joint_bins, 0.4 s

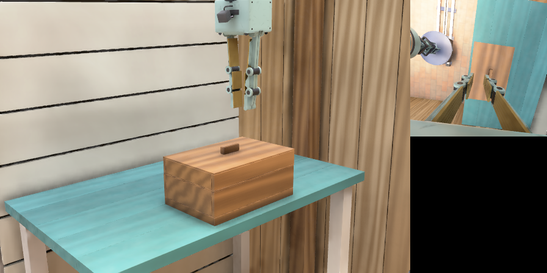R joints 60 25 115 0 40 -102, 354 -562 289, 0 0 -100, 66 -75 0, 33. Torso joints 178. Base. Camera 442 604 484, 1 -97 -24, -100 0 -2

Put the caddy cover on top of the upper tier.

done
